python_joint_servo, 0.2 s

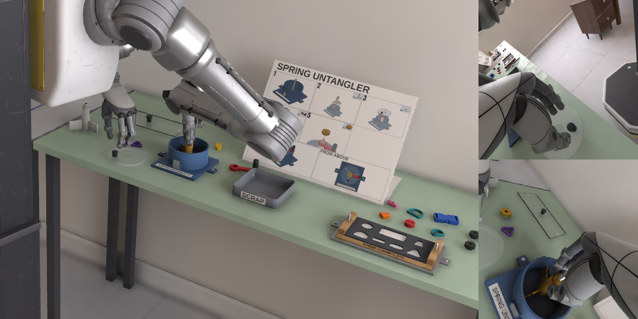R joints 41 29 -74 105 20 -58 47, 550 25 79, 0 0 -100, 75 66 0, 15, tips 16 33 134, 25 64 135, 7 64 135, -11 43 69. L joints 87 44 -135 105 -151 -10 -144, 415 169 62, 0 0 -100, 10 99 0, 40, tips 14 -23 134, 25 -79 135, 7 -79 136, -11 -44 71. Torso joints 847. Base. Camera -844 -1128 930, 73 51 -45, 61 -78 11
right.servo_j([0.711, 0.513, -1.291, 1.826, 0.342, -1.006, 0.826])
right.gripper.move(0.015)
right.move_thumb(0.016, 0.033, 0.134)
right.move_index(0.025, 0.064, 0.135)
right.move_middle(0.007, 0.064, 0.135)
right.move_ring(-0.011, 0.043, 0.069)
left.servo_j([1.524, 0.769, -2.356, 1.826, -2.636, -0.174, -2.519])
left.gripper.move(0.040)
left.move_thumb(0.014, -0.023, 0.134)
left.move_index(0.025, -0.079, 0.135)
left.move_middle(0.007, -0.079, 0.136)
left.move_ring(-0.011, -0.044, 0.071)
torso.move(0.847)
base.move(0.000, 0.000, 0.000)

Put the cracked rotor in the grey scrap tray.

right.servo_j([0.736, 0.528, -1.276, 1.881, 0.371, -1.054, 0.832])
right.gripper.move(0.001)
right.move_thumb(0.017, 0.047, 0.130)
right.move_index(0.024, 0.056, 0.133)
right.move_middle(0.007, 0.057, 0.132)
right.move_ring(-0.011, 0.043, 0.066)
left.servo_j([1.491, 0.870, -2.305, 1.865, -2.583, -0.105, -2.518])
left.gripper.move(0.039)
left.move_index(0.025, -0.078, 0.135)
left.move_middle(0.007, -0.079, 0.135)
